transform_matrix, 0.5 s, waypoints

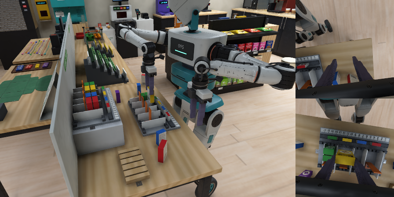R 336 -48 152, -1 -1 -100, 24 97 -1, 59. L 329 341 162, 1 1 -100, 24 97 1, 54. Base. Camera 912 887 706, -45 -75 -49, -85 53 -3
right matrix: -0.971 0.239 -0.006 0.336 0.239 0.971 -0.009 -0.048 0.004 -0.010 -1.000 0.152; gripper: 0.059
left matrix: -0.971 0.237 0.007 0.329 0.237 0.971 0.005 0.341 -0.006 0.007 -1.000 0.162; gripper: 0.054
base: 0.000 0.000 0.000

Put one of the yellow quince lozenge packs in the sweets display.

right matrix: -0.971 0.238 -0.003 0.337 0.238 0.971 -0.003 -0.048 0.002 -0.003 -1.000 0.144; gripper: 0.057
left matrix: -0.973 0.231 0.000 0.328 0.231 0.973 0.001 0.341 0.001 0.001 -1.000 0.162
base: 0.000 0.000 -0.001
